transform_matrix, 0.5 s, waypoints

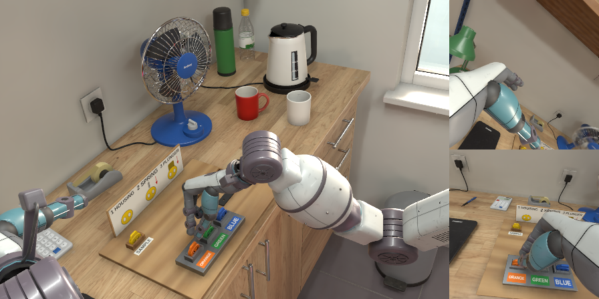R 755 -83 104, 14 39 -91, 94 -35 -1, 0, tips 21 46 154, 25 66 155, 9 54 93. L 814 241 458, 31 -87 -37, -94 -34 1, 119, tips 21 13 152, 30 -130 154, 6 -130 154. Camera 357 549 873, 35 -72 -60, -92 -38 -8
right matrix: 0.317 0.939 0.137 0.755 0.853 -0.345 0.391 -0.083 0.414 -0.007 -0.910 0.104; gripper: 0.000; thumb: 0.021 0.046 0.154; index: 0.025 0.066 0.155; middle: 0.009 0.054 0.093
left matrix: 0.133 -0.940 0.313 0.814 -0.346 -0.340 -0.875 0.241 0.929 0.009 -0.370 0.458; gripper: 0.119; thumb: 0.021 0.013 0.152; index: 0.030 -0.130 0.154; middle: 0.006 -0.130 0.154

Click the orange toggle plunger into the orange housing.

right matrix: 0.276 0.934 0.228 0.722 0.858 -0.346 0.380 -0.158 0.434 0.091 -0.897 0.150; gripper: 0.024; thumb: 0.021 0.025 0.153; index: 0.022 0.090 0.155
left matrix: 0.135 -0.940 0.313 0.815 -0.346 -0.340 -0.874 0.241 0.929 0.010 -0.371 0.456
